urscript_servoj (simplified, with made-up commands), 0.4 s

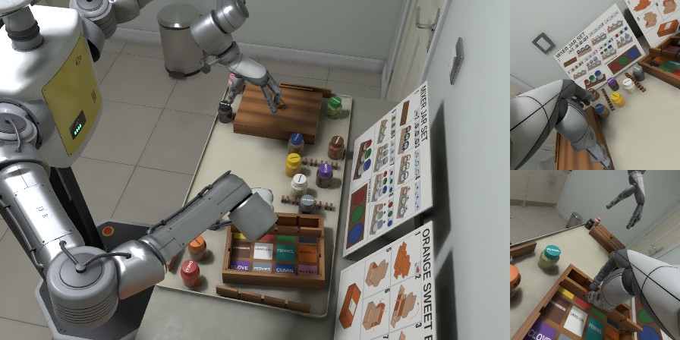R joints 72 64 -75 110 116 -46 -48, 583 -143 102, 4 9 -100, -9 99 9, 0, tips 17 41 134, 19 62 136, 7 49 68, -11 46 60. L joints 82 69 -68 127 -117 81 -100, 523 169 200, 0 0 -100, -100 0 0, 104, tips 9 10 133, 25 -112 135, 6 -113 135, -11 -113 131. Torso joints 741. Base. Camera 694 -827 1099, -11 64 -76, 99 16 0
right: servoj([1.2619, 1.1188, -1.3134, 1.9260, 2.0220, -0.8090, -0.8457])
right: rq_move(255)
right: set_thumb([0.017, 0.041, 0.134])
right: set_index([0.019, 0.062, 0.136])
right: set_middle([0.007, 0.049, 0.068])
right: set_ring([-0.011, 0.046, 0.060])
left: servoj([1.4248, 1.1962, -1.1793, 2.2234, -2.0369, 1.4154, -1.7532])
left: rq_move(0)
left: set_thumb([0.009, 0.010, 0.133])
left: set_index([0.025, -0.112, 0.135])
left: set_middle([0.006, -0.113, 0.135])
left: set_ring([-0.011, -0.113, 0.131])
set_torso([0.741])
set_base([0.000, 0.000, 0.0000])

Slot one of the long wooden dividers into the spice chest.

right: servoj([1.2656, 1.1226, -1.3083, 1.9289, 2.0268, -0.8157, -0.8427])
right: rq_move(245)
right: set_thumb([0.016, 0.036, 0.134])
right: set_index([0.017, 0.065, 0.136])
right: set_middle([0.007, 0.048, 0.074])
right: set_ring([-0.011, 0.043, 0.068])
set_base([0.000, 0.000, -0.0003])
